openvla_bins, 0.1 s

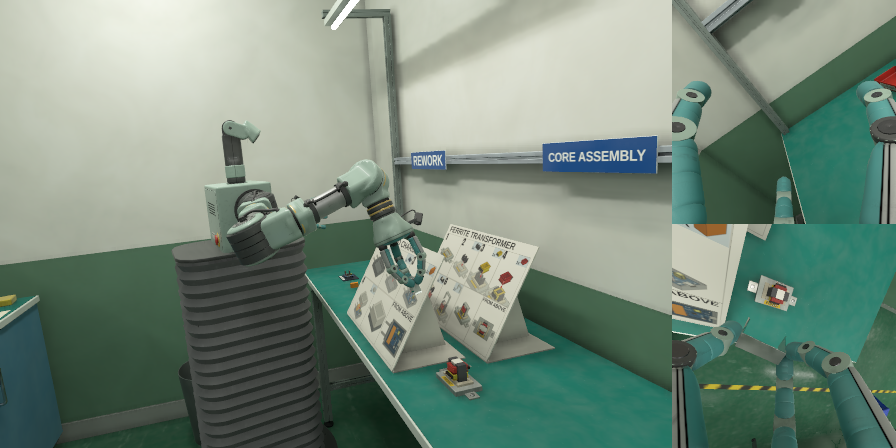R 167 120 943, 41 91 -7, 1 -8 -100, 32, tips 0 -53 147, 7 6 147, -8 5 147. L -56 -48 1932, 100 -3 8, 8 20 -98, 142, tips 0 82 147, 71 -41 147, -71 -41 147. Base. Camera 520, -9 -98 -16

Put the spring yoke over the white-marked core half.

141 141 125 135 121 140 51 128 128 128 128 128 128 128 128 128 128 128 128 128 128 128 255 128 128 128 128 128 128 128 128 128 128 128 128
